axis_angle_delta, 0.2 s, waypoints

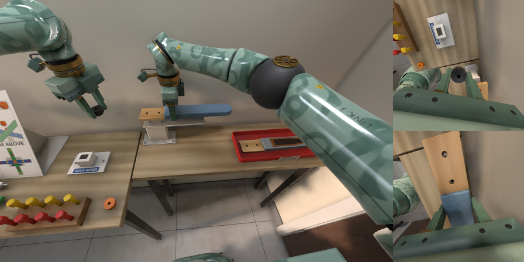R 603 10 929, 0 0 -100, 100 -7 0, 56. L 562 236 1000, 0 -1 -100, 87 -50 0, 32. Base. Camera 177 -12 1292, 65 -10 -75, -15 -99 0

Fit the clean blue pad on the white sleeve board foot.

right position: -0.2 -0.2 -0.2; rotation: -0.73 0.19 0.66 0.6; gripper: 4.5
left position: 0.0 0.0 0.0; gripper: 2.2
base: 0.0 0.0 0.0
